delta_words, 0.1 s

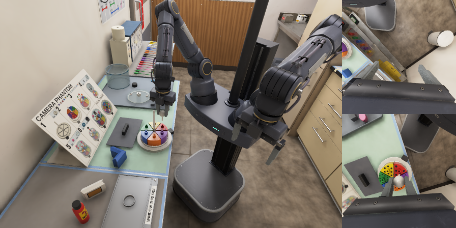R -19 598 737, 0 100 0, 93 0 -37, 30. L 263 451 398, 0 100 0, 64 0 -77, 110. Base. Camera 758, 2 63 77, 100 -4 0

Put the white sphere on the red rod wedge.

R right 1 down 14 ccw 1 close 30 L right 0 B500500500
